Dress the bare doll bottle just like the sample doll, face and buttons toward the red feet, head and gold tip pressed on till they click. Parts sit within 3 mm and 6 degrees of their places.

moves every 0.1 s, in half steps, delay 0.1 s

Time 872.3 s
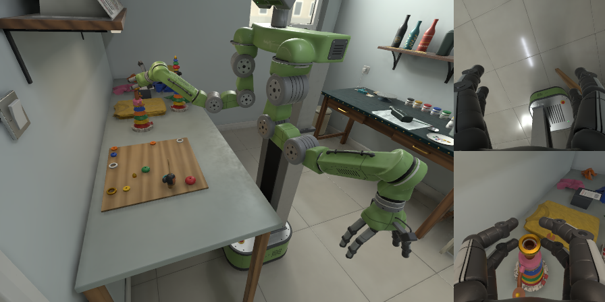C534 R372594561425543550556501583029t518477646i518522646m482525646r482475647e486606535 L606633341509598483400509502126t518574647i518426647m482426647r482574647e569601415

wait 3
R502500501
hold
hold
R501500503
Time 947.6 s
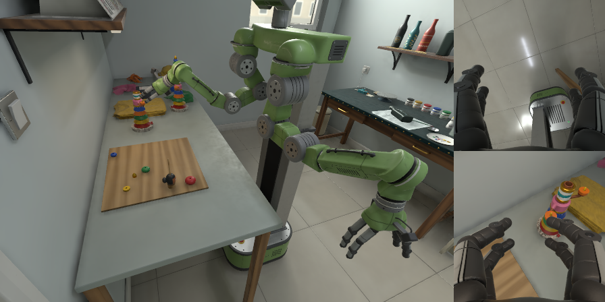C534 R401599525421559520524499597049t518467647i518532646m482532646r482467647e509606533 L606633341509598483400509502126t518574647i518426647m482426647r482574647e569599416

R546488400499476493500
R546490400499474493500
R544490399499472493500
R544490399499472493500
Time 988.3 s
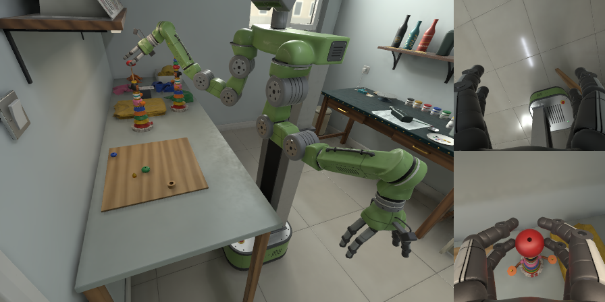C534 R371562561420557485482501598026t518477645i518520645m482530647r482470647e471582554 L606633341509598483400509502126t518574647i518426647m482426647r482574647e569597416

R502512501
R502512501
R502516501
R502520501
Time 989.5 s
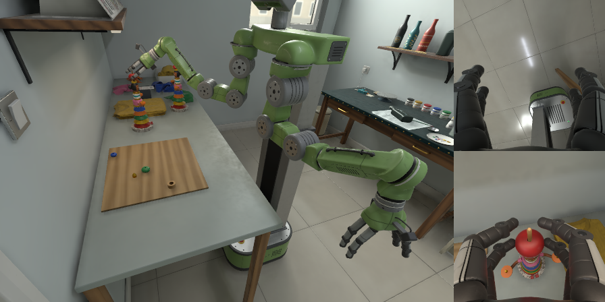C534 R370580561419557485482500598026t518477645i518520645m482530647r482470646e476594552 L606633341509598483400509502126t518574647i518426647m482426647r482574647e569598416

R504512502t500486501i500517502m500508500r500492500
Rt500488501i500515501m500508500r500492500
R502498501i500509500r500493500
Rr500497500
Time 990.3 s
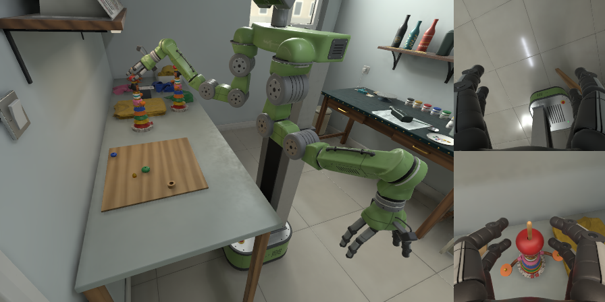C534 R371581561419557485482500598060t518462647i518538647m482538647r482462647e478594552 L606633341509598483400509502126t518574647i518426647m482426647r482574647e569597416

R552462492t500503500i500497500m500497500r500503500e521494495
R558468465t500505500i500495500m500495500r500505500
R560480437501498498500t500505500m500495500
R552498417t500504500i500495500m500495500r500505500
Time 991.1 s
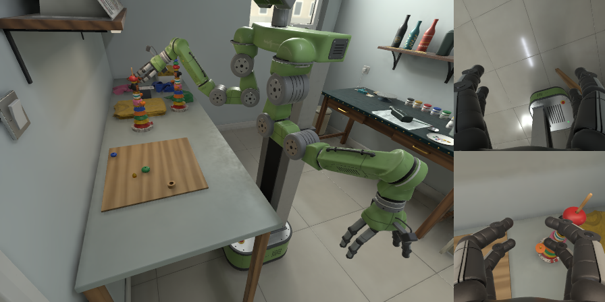C534 R391578537419557485482500598045t518470646i518531646m482531646r482469646e492599541 L606633341509598483400509501126t518574647i518426647m482426647r482574647e569597416

R528540403t500499500
R527542405
R527542405500498500500m500501500
R526544407500496500500
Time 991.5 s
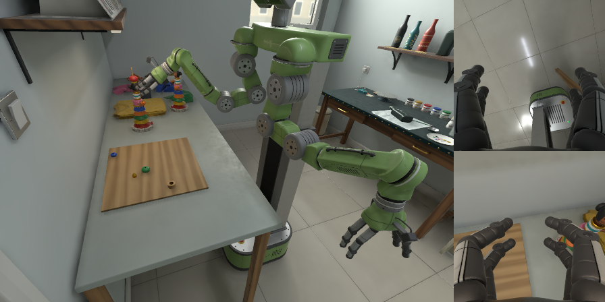C534 R397587516419557485482500598046t518469646i518531647m482531647r482469647e500605535 L606633341509598483400509502126t518574647i518426647m482426647r482574647e569597416

R525546409
R524552410
R523556412498498499500
R519560415498496499500
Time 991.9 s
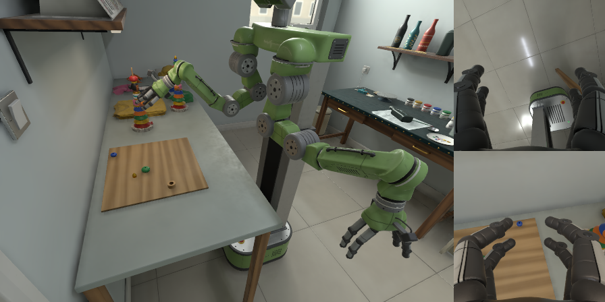C534 R402597496419557484481499598046t518469646i518531647m482531647r482469647e506610531 L606633341509598483400509502126t518574647i518426647m482426647r482574647e569597416

R518562417
R517566418500496500500
R515570422500496500500
R514572425499496502500
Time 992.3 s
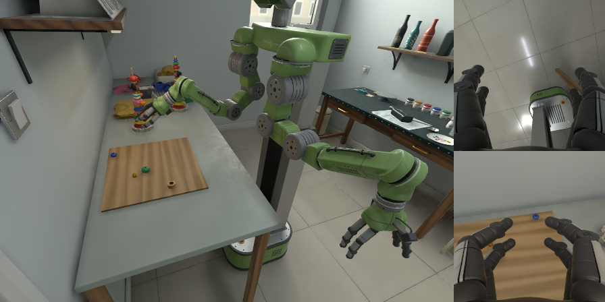C534 R406611478420558483479499598046t518469646i518531647m482531647r482469647e509614529 L606633340509598483400509502126t518574647i518426647m482426647r482574647e569597416

R513576427499496502500
R511578431500494500500
R510580435
R509576439498496499500
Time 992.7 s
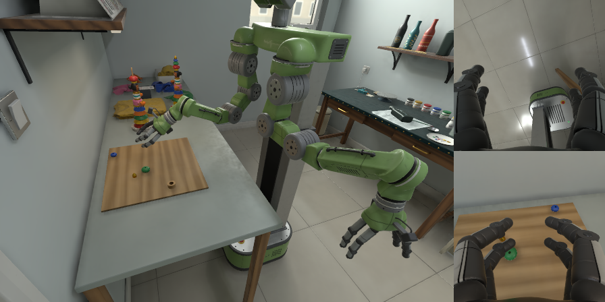C534 R408628462420557481476499597046t518469646i518531647m482531647r482469647e509618526 L606633341509598483400509502126t518574647i518426647m482426647r482574647e569597416

R508570443498494499500
R507552458
R505534473
R501516489
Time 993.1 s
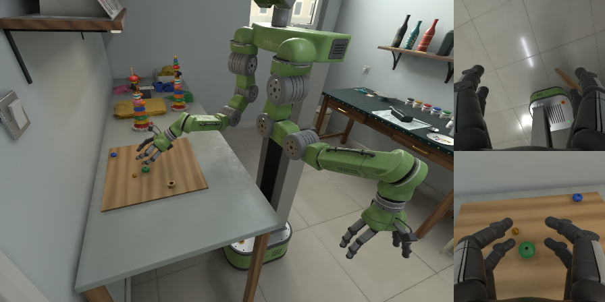C534 R409640451421558479474499596046t518469646i518531647m482531647r482469647e508621522 L606633340509598483400509502126t518574647i518426647m482426647r482574647e569597416

R501506498
Re497536496
Re497536496
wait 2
R501510503
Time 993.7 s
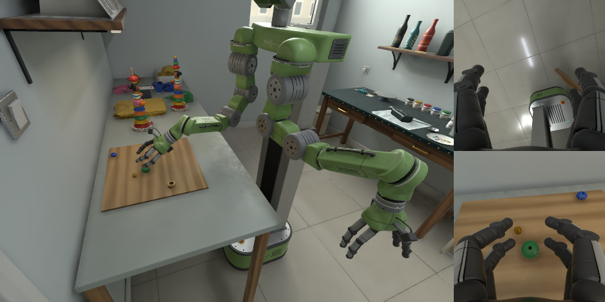C534 R410643450421558478473500596046t518469646i518531647m482531647r482469647e507621521 L606633341509598483400509502126t518574647i518426647m482426647r482574647e569597416

R501522503499500502500
R499536502
R499544502
R499538502
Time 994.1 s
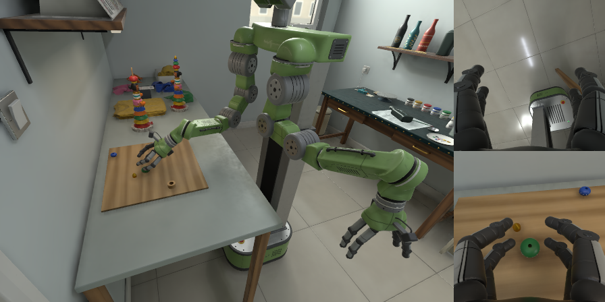C534 R409647450421557478473500596046t518469646i518531647m482531647r482469647e508622522 L606633341509598483400509502126t518574647i518426647m482426647r482574647e569597416

R501528503t500502501i500496500m500497500r500504500
R501518503t500508501i500494500m500491500r500509500
R503516504t500511500m500489499r500506499
Rt500506500i500494500m500494500r500506500
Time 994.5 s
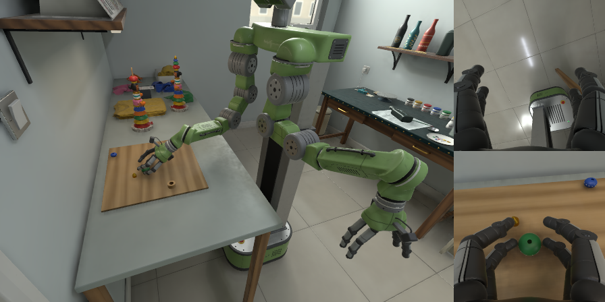C534 R409654450421557478473500596038t518473647i518527647m482527647r482474647e508624522 L606633340509598483400509502126t518574647i518426647m482426647r482574647e569597416

R502504501t500504500i500494500m500500499r500501500
Rt500502499i500495499m500495499r500506499
Rt500504499i500494498m500492498r500508498
Rt500505499i500494498m500489498r500510498
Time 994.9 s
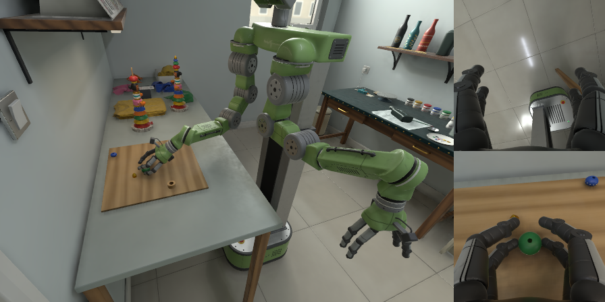C534 R409655449421557478473500596026t518480646i518521647m482526647r482475647e508624522 L606633341509598483400509502126t518574647i518426647m482426647r482574647e569597416

R501500503t500504499
R501496503
R501490503t500497501i500503502m500495500r500505500
R499482502m500494499r500506499
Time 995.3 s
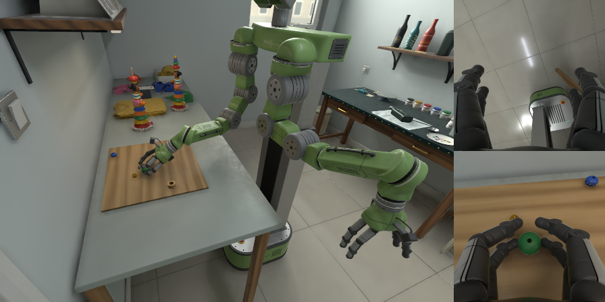C534 R409655449421557478473500596016t518484645i518516645m482525647r482475647e508624522 L606633341509598483400509502126t518574647i518426647m482426647r482574647e569597416

R501476503i500504501m500493499r500507499
R501472503m500492498r500508498
R501472503m500491498r500509498
R499480502m500490498r500510498
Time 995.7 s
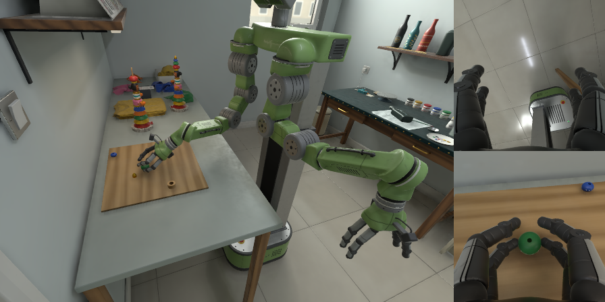C534 R409650450421557478473500596024t518480647i518520646m482525648r482475648e508623522 L606633341509598483400509502126t518574647i518426647m482426647r482574647e569597416

Rm500489498r500511497
hold
R501498503m500488497r500512497
Rm500487496r500513496
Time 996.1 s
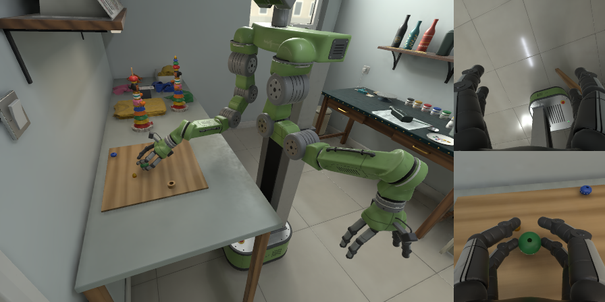C534 R409648450421557478473500596024t518480647i518520646m482525648r482476648e508622522 L606633341509598483400509502126t518574647i518426647m482426647r482574647e569597416

R499494506m500486496
R496484516m500485496r500514496
R492468532m500485495r500515496
R487448550m500484495r500516495
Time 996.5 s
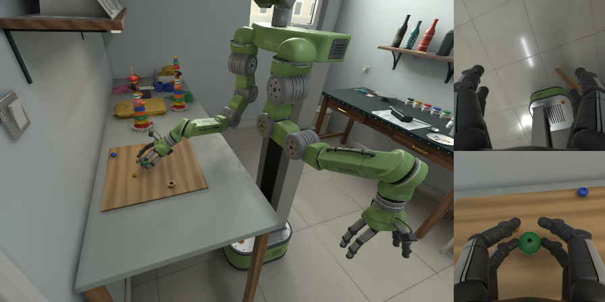C534 R409646452421557478473500596024t518480647i518520646m482524648r482476648e508622523 L606633340509598483400509502126t518574647i518426647m482426647r482574647e569597416

R482434563m500483494
R477424572m500483494r500517495
R475422575m500482494r500518494
R476420578500500500500m500481494r500519494
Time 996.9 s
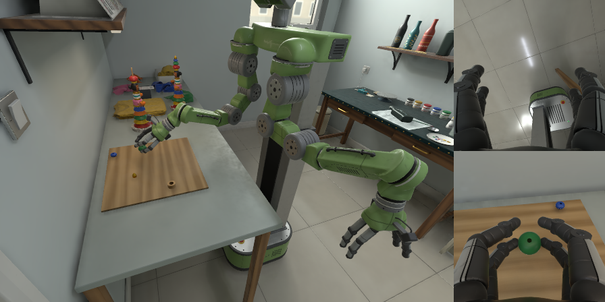C534 R404632465421557478473500596024t518480647i518520646m482524647r482476648e509620527 L606633341509598483400509502126t518574647i518426647m482426647r482574647e569597416

R476422578m500481493
R476422578m500480493r500520493
R476424581r500521493
R477426583m500479492
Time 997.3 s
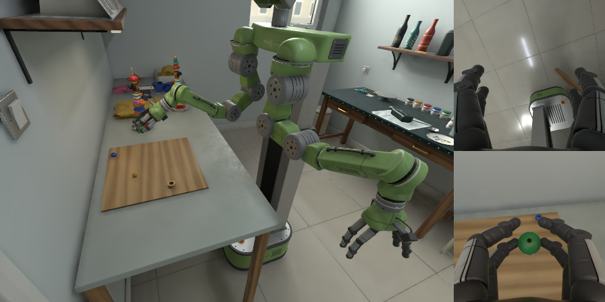C534 R399615481421557478473500596024t518480647i518520646m482524647r482476647e508616530 L606633341509598483400509502126t518574647i518426647m482426647r482574647e569597416

R476428585r500522492
R478430586m500478492r500523492
R480432587m500477492
R479434589r500524491e466476513
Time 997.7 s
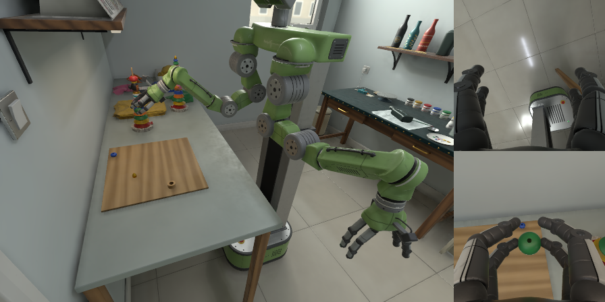C534 R395602496421557478473500596024t518480647i518520646m482524647r482476647e504611531 L606633341509598483400509502126t518574647i518426647m482426647r482574647e569597416

R480436591m500476491r500525491e457478515
R481438592r500526490e453478520
R481438592m500475490e450476525
R480440594500502500500r500527490e450470529
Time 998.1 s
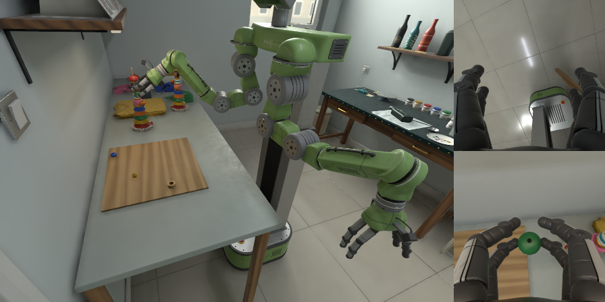C534 R391588515421557478473500596024t518480647i518520646m482523647r482476647e496606535 L606633341508598483400509502126t518574647i518426647m482426647r482574647e569597416

R480440594m500474490r500527489e447468535
R482442595m500473490r500528489e448466540
R483444598m500473489
R483444598m500472489r500529488
